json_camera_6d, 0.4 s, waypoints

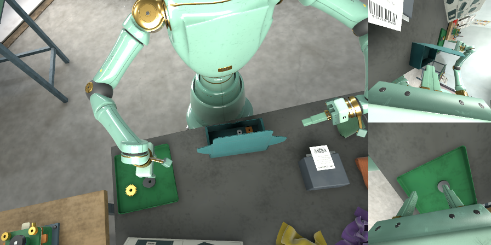R -117 162 873, 13 38 92, 0 93 -38, 64. L 422 -1 803, -83 35 44, -54 -29 -79, 0. Base. Camera 941, -14 -40 -91
{"right": {"position": [-0.117, 0.162, 0.873], "rotation": [0.992, -0.045, -0.121, -0.004, 0.926, -0.378], "gripper": 0.064}, "left": {"position": [0.422, -0.001, 0.803], "rotation": [0.145, 0.892, -0.427, -0.539, -0.291, -0.790], "gripper": 0.000}, "base": [0.000, 0.000, 0.000]}

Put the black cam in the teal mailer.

{"right": {"position": [-0.145, 0.207, 0.871], "rotation": [0.891, -0.449, 0.062, 0.434, 0.806, -0.402], "gripper": 0.072}, "left": {"position": [0.422, -0.001, 0.804], "rotation": [0.145, 0.893, -0.427, -0.539, -0.291, -0.791], "gripper": 0.000}, "base": [0.000, 0.000, 0.000]}
